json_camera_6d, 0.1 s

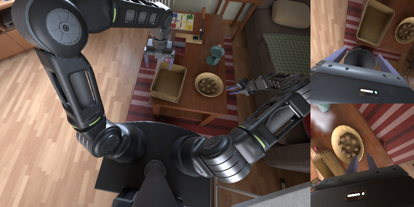R 535 -91 938, -32 12 94, 74 65 17, 30. L 19 -200 694, 0 39 92, 99 16 -6, 110. Camera 1439, 0 -39 -92
{"right": {"position": [0.535, -0.091, 0.938], "rotation": [0.590, -0.752, 0.294, 0.742, 0.648, 0.171], "gripper": 0.030}, "left": {"position": [0.019, -0.200, 0.694], "rotation": [0.169, -0.908, 0.383, 0.986, 0.156, -0.064], "gripper": 0.110}}

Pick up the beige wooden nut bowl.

{"right": {"position": [0.536, -0.087, 0.968], "rotation": [0.672, -0.687, 0.276, 0.648, 0.726, 0.230], "gripper": 0.030}, "left": {"position": [0.019, -0.200, 0.694], "rotation": [0.169, -0.907, 0.385, 0.986, 0.156, -0.064], "gripper": 0.110}}
